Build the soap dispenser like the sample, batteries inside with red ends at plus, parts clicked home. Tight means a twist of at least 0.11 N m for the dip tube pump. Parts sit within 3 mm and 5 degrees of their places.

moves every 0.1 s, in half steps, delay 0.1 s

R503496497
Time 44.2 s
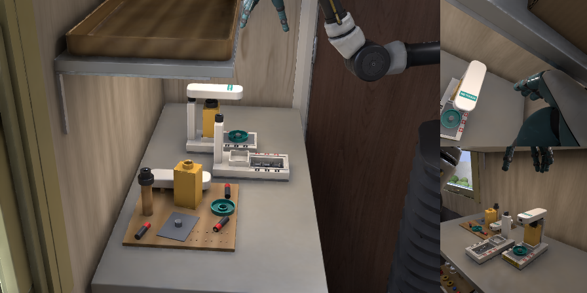C527 R528589596500600500404500529096t515488623i521606624m504606625r487607622l472604602e593604575

R504500501
R509506508500500503500
R517526520500500506500
R529552531502502507500
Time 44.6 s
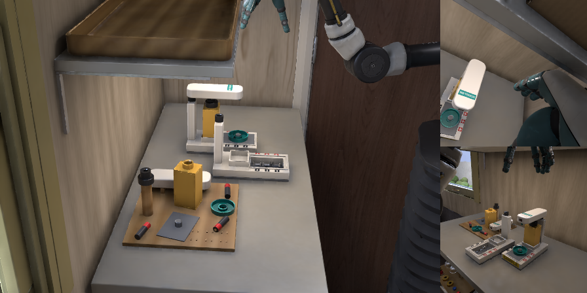C527 R529590598499600500404499529096t515488623i521606624m504606625r487607622l472604602e594605576

R536574540502504507500
R538578547503504508500
R543566559504508510500
R548546569507514513500
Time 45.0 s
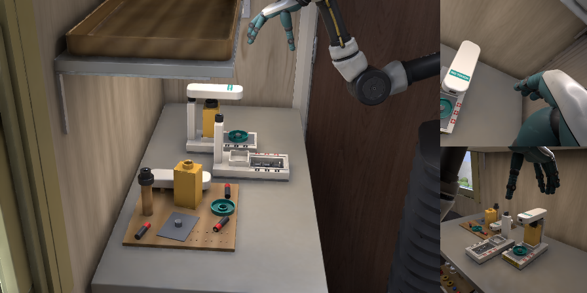C527 R535605607493600501405493532096t515488623i521606624m504606625r487607622l472604602e597621577

R551542571509516514500
R552550564509514511500
R553552560507512507500
R553544557506510506500
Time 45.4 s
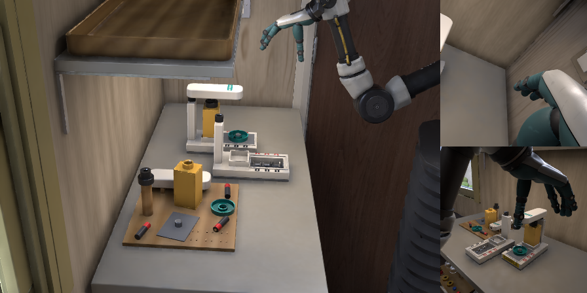C527 R547617624484598508411482541096t515488623i521606624m504606625r487607622l472604602e606640583

R546532547504508504500
R532520531501506501500
R517510514501504499500
hold
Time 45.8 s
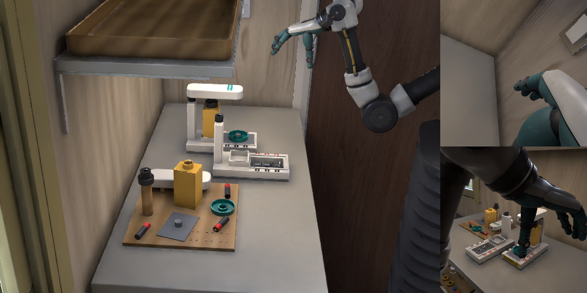C527 R554622632482598511413479545096t515488623i521606624m504606625r487607622l472604602e611647589

hold
R500496497
hold
hold
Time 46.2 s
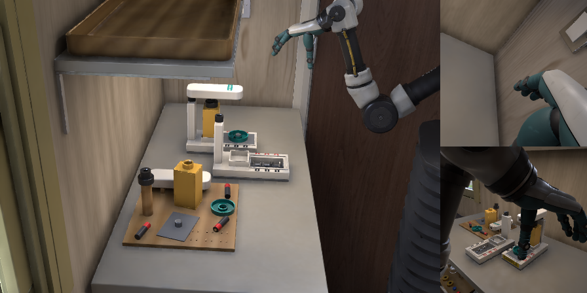C527 R554623632483598511413480545096t515488623i521606624m504606625r487607622l472604602e612647590

R501494496
hold
hold
R503496497
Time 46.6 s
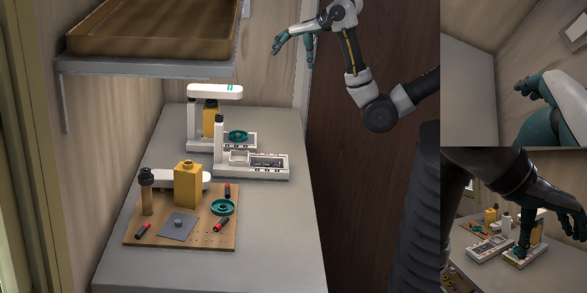C527 R554622632483598511413480545096t515488623i521606624m504606625r487607622l472604602e612647589

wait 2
Rm500498500
Ri498500500m500481499r500489501l500498501
Ri496500500m500456485r500458494l502476507
Ri495500500m502445462r502437467l506446496
Rm502459456r503450448l507439468
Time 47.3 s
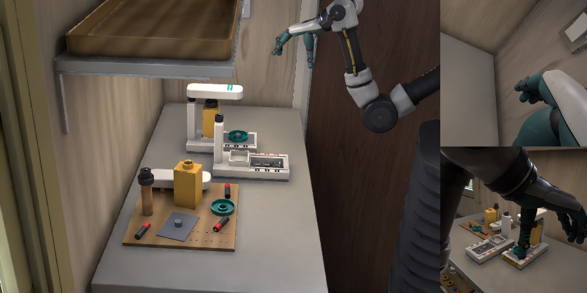C527 R554622632483598511413480545092t515488623i519606624m504584623r487590622l472597606e612647590

Ri498500500m502483469r502477457l505462455
Rl501489465
Rm500499494l500500486
Rm500500496r500500498l500501494
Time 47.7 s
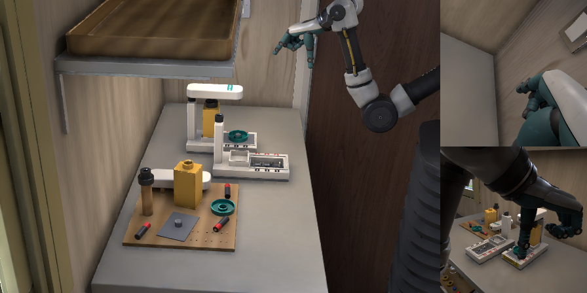C527 R554622632483598511413480545072t515488623i516605624m506544578r490539571l478538564e612647589

Rm500500497r500500498 B500502500
Rr500500498 B500507500
Rr500500498 B500514501
B500521502
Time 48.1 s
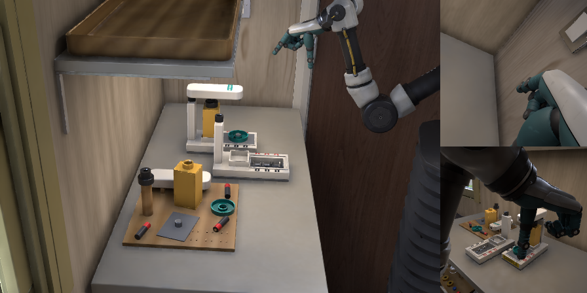C527 R554622631483598511413480545072t515488623i515606624m506544575r490539569l478539560e611647588

Rr500500498 B499528502
Rr500501499 B499533502
Rr500501499 B500540502
B500545502
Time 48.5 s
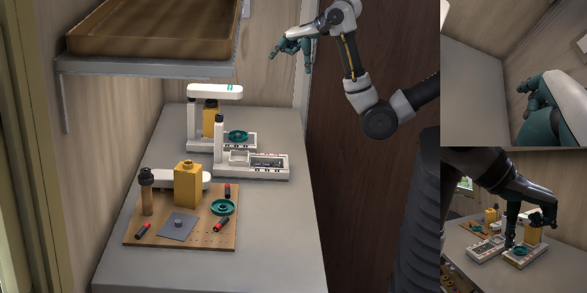C527 R549622616483598511413480544072t515488623i515606624m506544575r490540567l478539560e606647572

B499550503
B499554503
B499559503
B499563504
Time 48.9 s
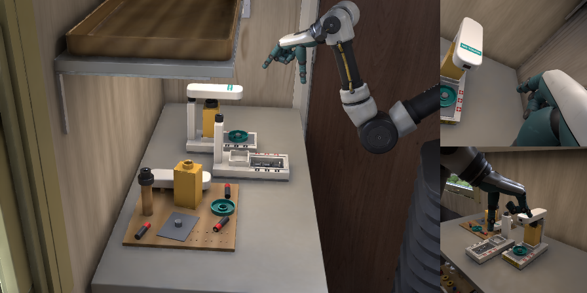C527 R542622594483598511412480544072t515488623i515606624m506544575r490540566l478539560e599647549

B499566504
B499567504
B499568504
B499569504
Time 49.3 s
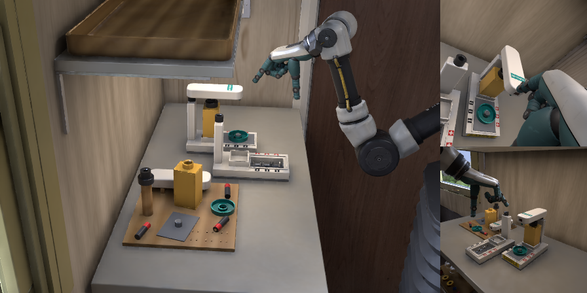C527 R534622567483598511412480543072t515488623i515606624m506544575r490540566l478539560e593647527

B499570504
B499569504
B499568504
B499566504
